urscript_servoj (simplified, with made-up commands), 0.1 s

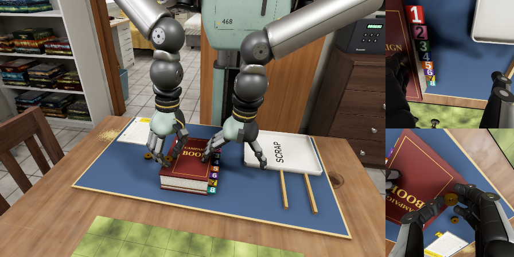R joints 110 27 -131 103 -55 6 -152, 538 -178 99, 7 -2 -100, 70 -71 7, 23, tips 0 -18 145, 23 15 146, 0 22 147, -23 13 146. L joints 98 11 -117 95 -59 6 81, 497 2 74, 0 -8 -100, 5 100 -8, 126, tips 0 85 140, 23 -83 141, 0 -83 141, -23 -83 141. Torso joints 715. Base. Camera 1013 -24 506, -83 -15 -54, -17 99 -1
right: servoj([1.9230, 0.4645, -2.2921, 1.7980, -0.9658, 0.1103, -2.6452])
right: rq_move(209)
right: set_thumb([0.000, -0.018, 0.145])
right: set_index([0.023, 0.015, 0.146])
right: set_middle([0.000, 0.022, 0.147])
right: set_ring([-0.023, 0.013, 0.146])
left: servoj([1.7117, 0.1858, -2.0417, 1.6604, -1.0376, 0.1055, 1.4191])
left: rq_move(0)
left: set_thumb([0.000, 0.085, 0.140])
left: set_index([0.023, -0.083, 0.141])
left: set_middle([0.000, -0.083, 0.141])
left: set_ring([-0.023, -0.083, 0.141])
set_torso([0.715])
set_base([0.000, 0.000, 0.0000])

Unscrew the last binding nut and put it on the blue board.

right: servoj([1.9453, 0.4725, -2.2843, 1.8119, -0.9807, 0.1236, -2.6409])
right: rq_move(236)
right: set_thumb([0.000, -0.011, 0.142])
right: set_index([0.023, 0.015, 0.145])
right: set_middle([0.000, 0.016, 0.145])
right: set_ring([-0.023, 0.012, 0.146])
left: servoj([1.7117, 0.1836, -2.0423, 1.6593, -1.0390, 0.1053, 1.4199])
left: set_thumb([0.000, 0.084, 0.140])
left: set_index([0.023, -0.082, 0.141])
left: set_ring([-0.023, -0.083, 0.142])
set_base([0.000, 0.000, 0.0002])
